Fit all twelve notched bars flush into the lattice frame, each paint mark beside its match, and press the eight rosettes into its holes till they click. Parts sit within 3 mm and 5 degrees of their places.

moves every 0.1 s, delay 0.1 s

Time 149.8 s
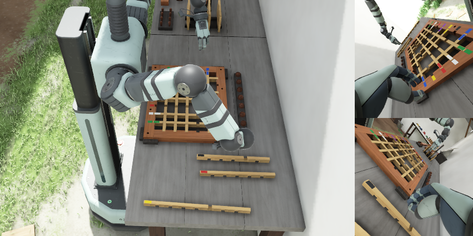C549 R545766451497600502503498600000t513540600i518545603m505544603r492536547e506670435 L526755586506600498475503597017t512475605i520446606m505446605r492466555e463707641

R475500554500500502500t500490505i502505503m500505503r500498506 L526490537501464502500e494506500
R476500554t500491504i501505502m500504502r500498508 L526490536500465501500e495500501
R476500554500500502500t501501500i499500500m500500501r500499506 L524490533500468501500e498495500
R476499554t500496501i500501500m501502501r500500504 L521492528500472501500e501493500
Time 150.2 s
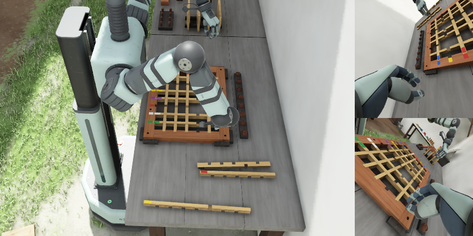C549 R535765475495600502503498600002t513533603i520549605m505547604r492534553e505662451 L537751602503600500430502572017t512475605i520446606m505446605r492466555e461712642

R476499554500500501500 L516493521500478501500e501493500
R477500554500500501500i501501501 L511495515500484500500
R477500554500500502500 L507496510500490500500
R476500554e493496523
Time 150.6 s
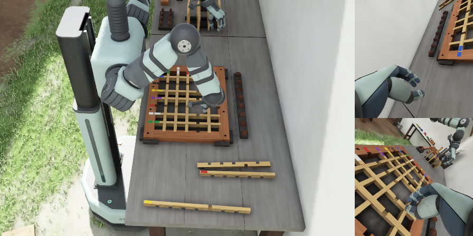C549 R525765498493600501503499600005t513531604i520549605m506548605r492534556e502658467 L543749611501600500412501548017t512475605i520446606m505446605r492466555e461710642

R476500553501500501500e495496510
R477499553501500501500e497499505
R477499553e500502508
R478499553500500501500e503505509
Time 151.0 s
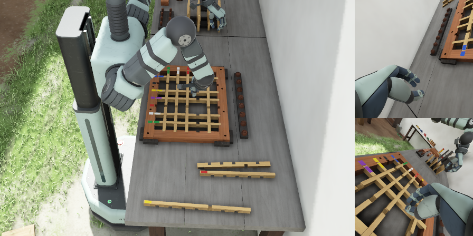C549 R515765521490600502503498600005t513531604i520549605m506548605r492534556e499657474 L544749612501600500411501547017t512475605i520446606m505446605r492466555e461710642

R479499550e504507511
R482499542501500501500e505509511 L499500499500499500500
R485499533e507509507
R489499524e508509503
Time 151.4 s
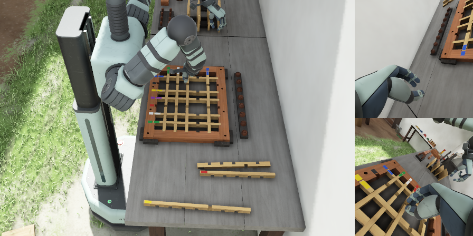C549 R506765541489599502503498600005t513531604i520549605m506548605r492534556e500659478 L544749612501600500411501546017t512475605i520446606m505446605r492466555e461710642

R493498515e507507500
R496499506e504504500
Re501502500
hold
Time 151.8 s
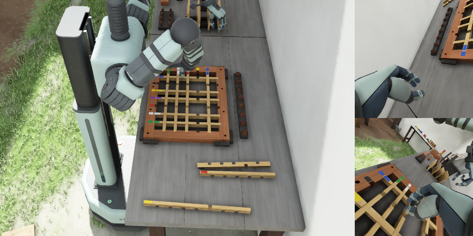C549 R504765546488599502503498600005t513531604i520549605m506548605r492534556e502662479 L544749612501600500411501546017t512475605i520446606m505446605r492466555e461709642

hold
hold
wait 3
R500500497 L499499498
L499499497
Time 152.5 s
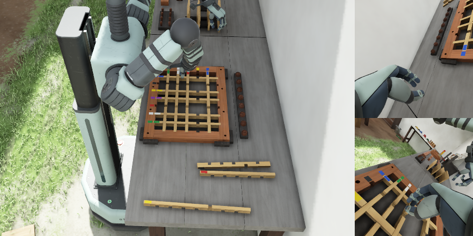C549 R504765546489599502503498600005t513531604i520549605m506548605r492534556e502662479 L544749612501600500411501546017t512475605i520446606m505446605r492466555e461710642

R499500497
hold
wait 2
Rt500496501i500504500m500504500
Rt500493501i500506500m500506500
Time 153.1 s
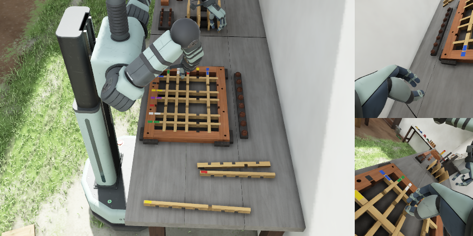C549 R504765546489599502503498600005t513531604i520549605m506548605r492534556e502662478 L544749611501600500411501546017t512475605i520446606m505446605r492466555e461709642

Rt500494500
hold
hold
hold
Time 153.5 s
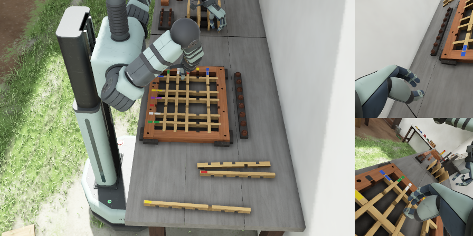C549 R504765546489599502503498600017t513525604i520554605m506554605r492534556e502662478 L544749611501600500411501546017t512475605i520446606m505446605r492466555e461709642

R501499495
R504500487500499500500
R508500477
R511500467
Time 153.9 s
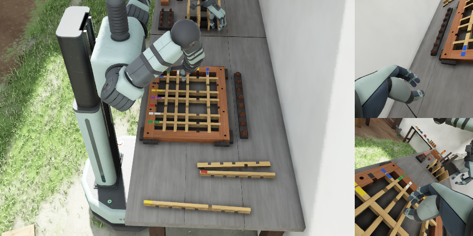C549 R506765542489599502502498600017t513524604i520554605m506554605r492534556e503662477 L544749612501600500411501546017t512475605i520446606m505446605r492466555e461709642

R515500457500499499500
R518501449
R521501445500499498500
R521501443
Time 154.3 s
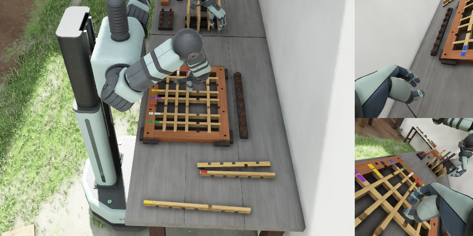C549 R514766521490600502501498600017t513524604i520554605m506554605r492534556e504661459 L544749611501600500411501546017t512475605i520446606m505446605r492466555e461710642

R521500443500499498500
R521500442
R522501443500499499500
R522501443500499499500
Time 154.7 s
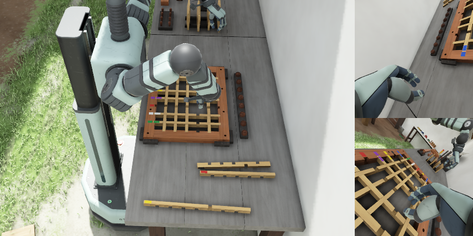C549 R523766500492600502500498600017t513524604i520554605m506554605r492534556e502661447 L544749611501600500411501546017t512475605i520446606m505446605r492466555e461710642

R522501442500499498500
R521501443500499498500
R521501443
R522501443500499499500
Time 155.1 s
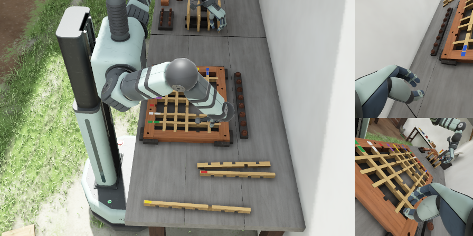C549 R533767476495600502499497600017t513524604i520554605m506554605r492534556e499664434 L544749611501600500411501546017t512475605i520446606m505446605r492466555e461710642

R522501443500499498500
R522501444500499498500
R519503449
R516508457500500499500
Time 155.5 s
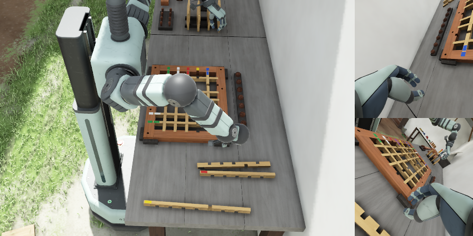C549 R543768452497600502497498600017t513524604i520554605m506554605r492534556e498669425 L544749611501600500411501546017t512475605i520446606m505446605r492466555e461710642

R511512470500500499500
R506515484
R501513494
hold
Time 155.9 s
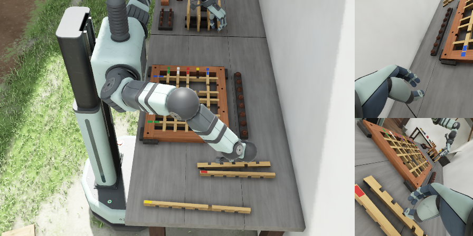C549 R547774441498600502497498600017t513524604i520554605m506554605r492534556e500677420 L544749611501600500411501546017t512475605i520446606m505446605r492466555e461710642

R499501501
hold
hold
hold
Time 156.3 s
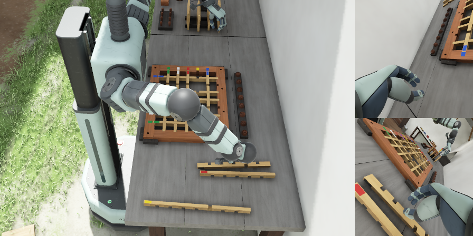C549 R547775441498600502497498600017t513524604i520554605m506554605r492534556e501678420 L544749611501600500411501546017t512475605i520446606m505446605r492466555e461710642

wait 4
R499506499500500499500
R498514498500500498500
R498519497
R498520498501500499500
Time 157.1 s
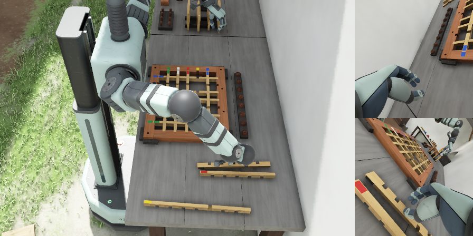C549 R547778441499600502497498600017t513524604i520554605m506554605r492534556e502680420 L544749611501600500411501546017t512475605i520446606m505446605r492466555e461710642

R499517499
R499512499500500499500
hold
R499502500m499500500
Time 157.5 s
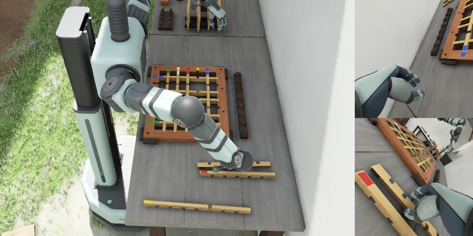C549 R547785440500600503496497600019t513524604i520555605m506555605r492534556e504685419 L544749611501600500411501546017t512475605i520446606m505446605r492466555e461710642

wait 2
Rt500500501i500498500m500498500 Lt500501500i500499500m500499501
Rt500507499i499496499m500497499 Lt500505500i500496500m500495501
Rt502519494i498490497m500491496r500500498
Rt503530486i498485494m500486493 Lm500497500
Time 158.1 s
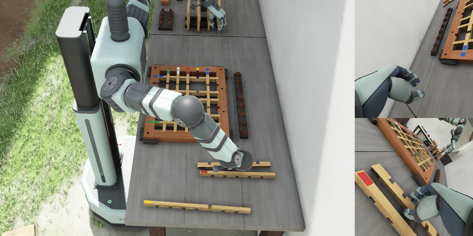C549 R547785440501600502497498600017t513524605i520554605m505554605r492534556e504685419 L544749611501600500411501546022t512478605i520444606m505443606r492466555e461710642

Rt503528488i498487495m500488494r500500497 Li500498500
R498501500t502525489m499488495
Rt502523491i498488496m498489496r500500498
Rt502521492i499489497m499490496r500500498
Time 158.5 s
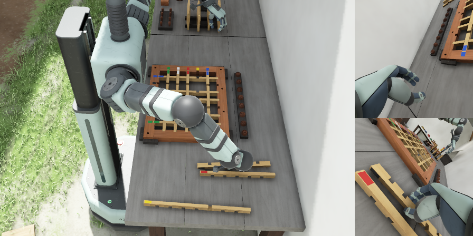C549 R547785440500600502497498600014t513526604i519553605m505553605r492534553e504685419 L544749611501600500411501546026t512480605i520441606m505442606r492466555e461710642

Rt502519493i499490497m500491496r500500498
Rt502516494i499492497m500492497r500500498
Rt501514496i499493498m500494498r500500498
Rt501512497i499494498r500500498
Rr500501498
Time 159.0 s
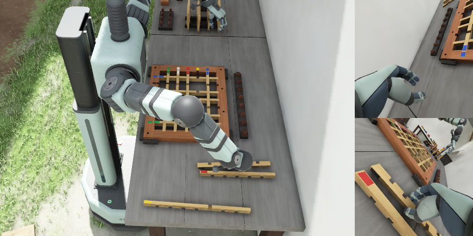C549 R547785440501600502497498600015t512525604i520553605m506553605r492534549e504685419 L544749611501600500411501546026t512480605i520441606m505442606r492466555e461710642

hold
R499500499r500501499
R499493499
R499483499
R499470500t502512497i500495499m499495498r500501499
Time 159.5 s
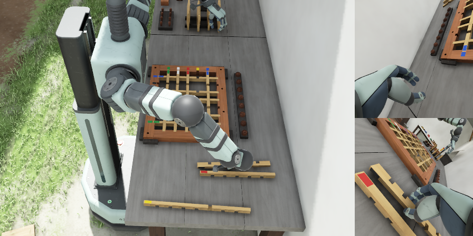C549 R547783440500600502497498600016t512525604i519553605m506553605r492535548e504684419 L544749611501600500411501546026t512480605i520441606m505442606r492466555e461710642

R498461501499501500500
R498458506499505500500
R498460512499509500500t501510497
R499473518499514500500t500509497m500496498e483477502
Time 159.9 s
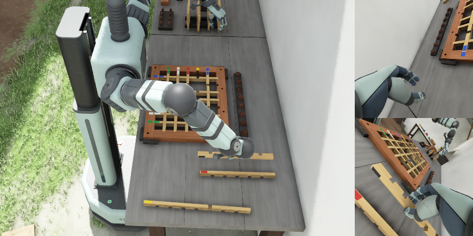C549 R547767442501600502501498600016t513525605i520554606m505553605r492536547e498673420 L544749611501600500411501546026t512480605i520441606m505442606r492466555e461710642

R500486522499518500500t500508498i499495499m500496499
R499495524500519500500i499496499
R499497524500520500500t501510497i499495498
R499498524500520500500m500495498
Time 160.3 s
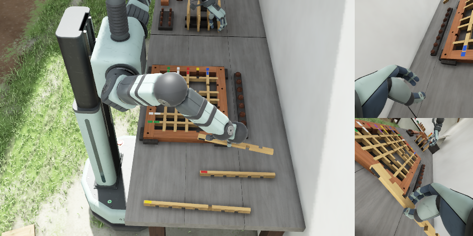C549 R547762452500600501527499596016t513525605i520553606m505553606r492536547e492665421 L544749611501600500411501546026t512480605i520441606m505442606r492466555e461709642

R499498524500520500500t501509497i500496498m500496498
R499497524500520499500t501510497i500495499m500495498
R499497524500519499500t501514496i499494498m499494497
R500497524500519499500t502519493i499491497m499491496
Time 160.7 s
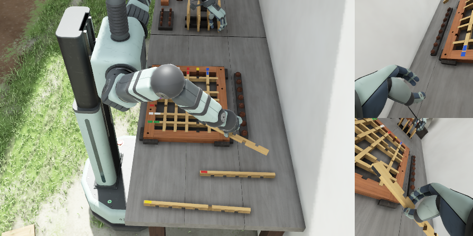C549 R547761463501600501557499582016t513525604i520553605m505553605r492536547e490660426 L544749611501600500411501546026t512480605i520441606m505442606r492466555e461709642

R500498524500520500500
R500497524500520500500
R499497524500520499500t502519493i498490497m500491496
R499497524500520499500
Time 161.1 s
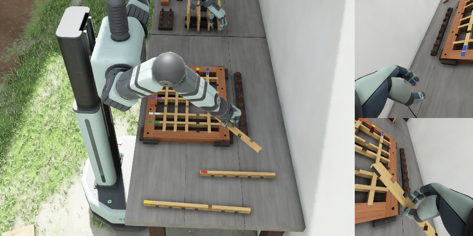C549 R547760474501600500578499563015t513526604i521553605m505553605r492536547e491656434 L544749611501600500411501546026t512480605i520441606m505442606r492466555e461709642

R499497523500520499500
R500497523500520500500t501518494i499491498m500491497
R500497523500520500500t501517495m500492497
R500497523500520499500t501516495i499492498
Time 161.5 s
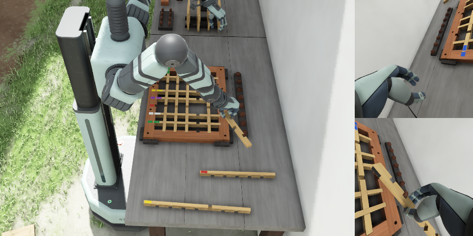C549 R547759483501600500591499541015t513526604i520553605m505553605r492536547e492652446 L544749611501600500411501546026t512480605i520441606m505442606r492466555e461709642

R500497524500520499500t501514496i499493498m499493497
R500497524500521499500t501511497i499495498m499495498
R500496523500521499500t501509498i499496499
R499497523500521500500t501507498i499497499m500497499e497504538
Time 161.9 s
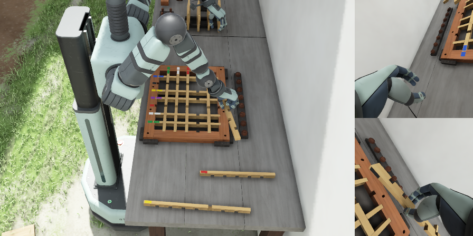C549 R547758493501600499599499513016t513525604i521553605m505553605r492536547e492650466 L544749611501600500411501546026t512480605i520441606m505442606r492466555e461709642

R499497523500520500500e503508526
R500497524501520499500r500500501e508511519
R500496524501520499500t501508498e511513517
R500497523501520501500t501511497i499495498m500495498e514515514
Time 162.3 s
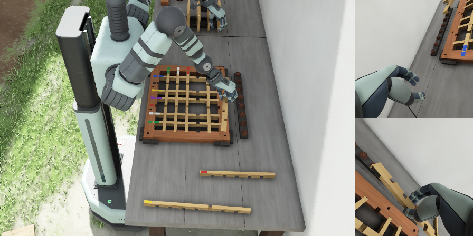C549 R547757504501600499599499485016t513525604i520553606m505554605r492536547e492652479 L544749611501600500411501546026t512480605i520441606m505442606r492466555e461709642

R500497523501520503500t501512496i499494498e515517511
R500497521503518507500m500494497r500500499e513515509
R500497518505516510500t501514496i499493498m500493497e513514504
R501497515507514511500t501516495i499492498m500492497e516514497
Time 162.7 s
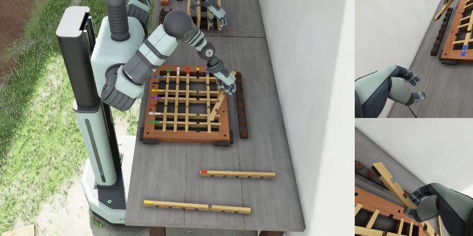C549 R547756514493600503591507458015t513525604i520553605m505553605r492536548e497658484 L544749612501600500411501546026t512480605i520441606m505442606r492466555e461709642

R500499513508513513500t502519493i499491497m499491496e516515494
R501499512509512514500
R501499512510511513500t502517494 L498498498500501499500
R500498512510511512500i499492498m500492497 L496496493499502498500
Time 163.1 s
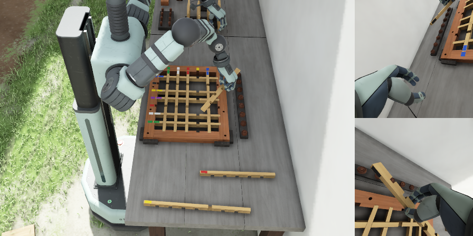C549 R547755520476596517578529444015t513526604i520553605m505553605r492536547e503664482 L544749611501600500411501546026t512480605i520441606m505442606r492466555e461709642

R500499512511511512500 L494494485498504496500
R500499511512511512500 L491490476497507494500
R500499511512511511500t501515496 L489487468496509493500
R499499511512511511500t501513496i498493498m500493497 L486485461494511492500
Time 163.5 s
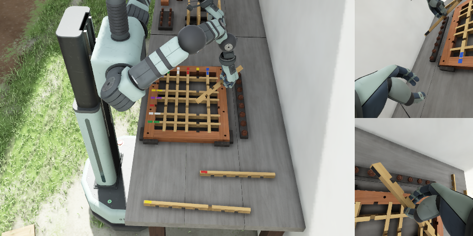C549 R547755526464586536561551439015t513526604i521553606m505553605r492536547e508668479 L542746604508600497415508552026t512480605i520441606m505442606r492466555e460712642

R499499511513512511500t501512496 L484483457492512490500e489512500
R499499512513511510500t501511497i499495498m499495498 L484482455491513490500
R500499511513511509500t501510497m499495498 L484483455491513490500
R500499510512510507500 L485482455491513491500
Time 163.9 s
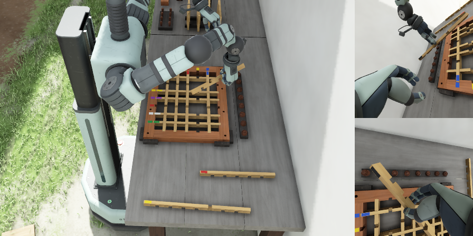C549 R547754532459570559540572442016t513525604i520553605m505553605r492536547e513675471 L536738584521596482430528566026t512480605i520441606m505442606r492466555e455718642

R499500508511508506500t501513496i499494498m500494497 L484482454490513491500
R498500506508506504500t501515495i499493498m500493497 L484483454489514492500
R498499504506505503500t502517495i499492498m500492497 L485484458490513492500
Rt502518494i499491498 L491489474494508495500
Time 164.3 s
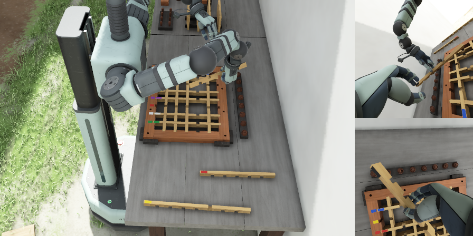C549 R547754536461559571528581448015t513526604i520553605m505553605r492536547e516679466 L530731564528589464448545572026t512480605i520441606m505442606r492466555e455719642

Rm500491497 L496496490
Rt502516494 L498499498499500500500
Rt502514496i498492498m499492497
Rt501512496i499494498m499494497
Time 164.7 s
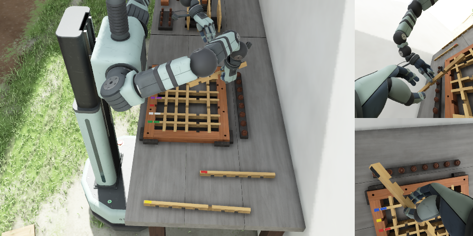C549 R547754536462558572528581449015t513526604i520553606m506553606r492536547e516679465 L529730562528588462450547572026t512480605i520441606m505442606r492466555e455719642

Rt501510497i499495498m499495498
Rt501509497
Rt501509498i499496499
R499500498t501512497i499494499m500494498
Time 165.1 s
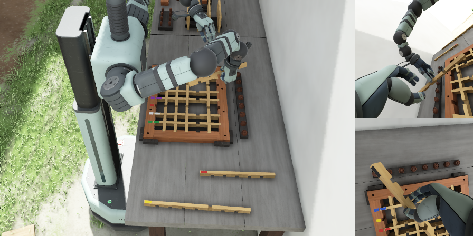C549 R547754536462558572528581449016t513525604i520553605m505553605r492536547e516679465 L529730562528588462450547572026t512480605i520441606m505442606r492466555e455719642

Rt502516495i499492498m500492497
hold
Rt501513496i499493498m500493497
Rt501511497i499494498m500494498
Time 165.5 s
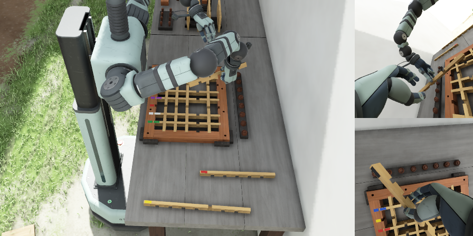C549 R547754536462558572528581449015t513526604i520553606m505553605r492536547e516679465 L529730562528588462450547572026t512480605i520441606m505442606r492466555e455719642

Rt501509497i499495498m500495498 L497498489498503498500
L494496470494508496500
Rt501508498i499496499 L494503458492509495500
R499499499t501511497i499495499 L499516458493507496500
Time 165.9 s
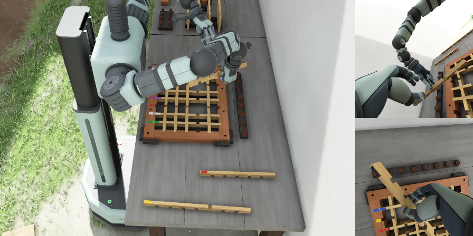C549 R547754536462558572528581449016t513525604i520553605m506553605r492536547e516679465 L528730552528584454459554573026t512480605i520441606m505442606r492466555e459714642

Rt502516495i499493498m499492497 L504526465496504498500
Ri499492498 L507529474
L507526482
L505519488
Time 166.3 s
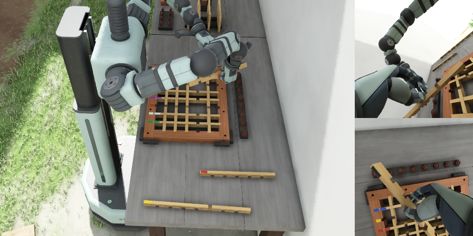C549 R547754536462558572528581449015t513525604i520553606m505553605r492536547e516679465 L531741540528582450462557573026t512480605i520441606m505442606r492466555e471702640

Rt501514496i499493498m500493497 L502511492
Rt501513496 L500504496
Ri499494498m500494498
Rt501512497
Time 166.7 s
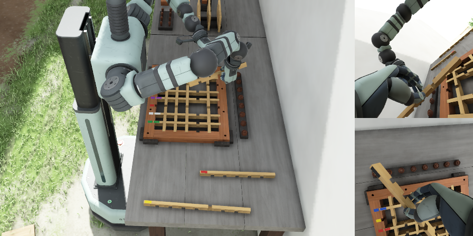C549 R547754536462558572528581449015t513525604i520553606m505553605r492536547e516679465 L532744538528582449462558572026t512480605i520441606m505442606r492466555e475700638

Rt501511497
Ri499495498
Rt501510497i499495499m500495498
hold
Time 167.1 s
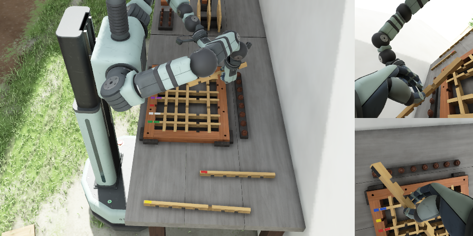C549 R547754536462558572528581449016t513525604i520553605m505553606r492536547e516679465 L532744538528582449462558572026t512480605i520441606m505442606r492466555e475700638

Rt501511497
L500503497500501499500
Rt501510497 L503509494501503498500
Rt501509498 L505514492501503498500
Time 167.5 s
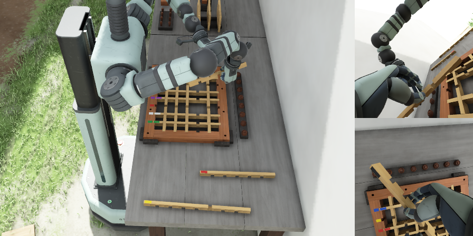C549 R547754536462558572528581449016t513525604i520553606m506554606r492536547e516679465 L533746537528582449464558573026t512480605i520441606m505442606r492466555e477699637

Rt501508498i500496498 L505516490501503498500
L504515490501502499500
Ri500497499m499496498 L503511492
Rt501510497i499496499m499495498 L501506495
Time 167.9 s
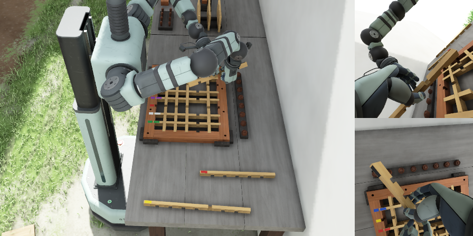C549 R547754536462558572528581449016t513525604i521553605m505553605r492536547e516679465 L535752534528582449467557575026t512480605i520441606m505442606r492466555e486698633

Rt502513496i499494498m499493497
Rt502514496i499493498 L499500499
Rt502515495i499492498
Rt502516495m500492497
